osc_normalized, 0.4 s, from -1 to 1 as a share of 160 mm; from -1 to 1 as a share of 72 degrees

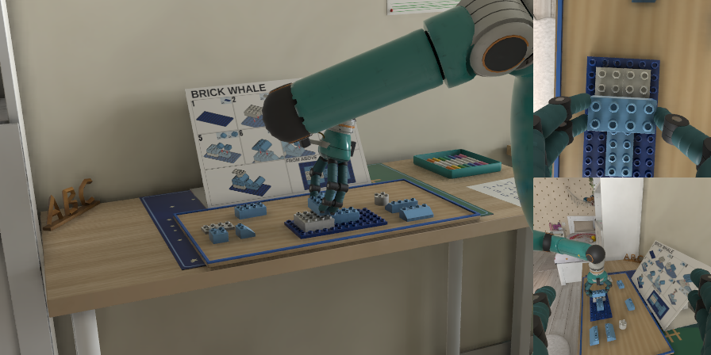R 397 -116 1122, 33 94 -12, 94 -32 6, 126, tips 0 -75 146, 12 74 147, -12 74 147. L 429 326 807, 3 29 -96, 100 -10 0, 57, tips 0 37 145, 12 -37 146, -12 -37 146. Base. Camera -735 942 1228, 89 -38 -27, -41 -91 -5

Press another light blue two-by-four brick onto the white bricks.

[0.000, 0.000, 0.000, 0.000, 0.000, 0.000, -1.00, 0.000, 0.000, 0.000, 0.000, 0.000, 0.000, 0.000, 0.000, 0.000, -0.002, 0.000, -0.021, 0.006, 0.004, 0.008, 0.32, 0.000, 0.000, 0.000, 0.000, 0.000, 0.000, 0.000, 0.000, 0.000, 0.000, 0.000, 0.000]
